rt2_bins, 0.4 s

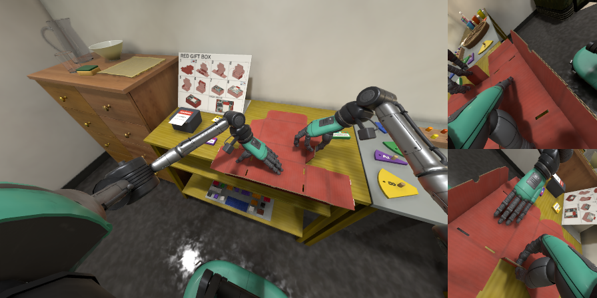R 627 -109 787, 7 -17 -98, 3 99 -17, 24, tips 16 41 123, 21 55 124, 4 106 126, -12 107 122, -28 104 102. L 524 95 723, 1 14 -99, -2 99 14, 96, tips 15 15 122, 27 -146 94, 4 -155 100, -17 -146 97, -39 -125 83. Base. Camera 167 33 1222, 60 30 -74, 37 -92 -8

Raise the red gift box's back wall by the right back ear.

0 106 130 132 111 121 131 232 128 130 127 128 128 128 128 128 128 128 128 128 128 128 128 128 128 128 128 128 128 0 128 128 128 128 128 128 128 128 128 128 128 128 128 128 128 128 128 128
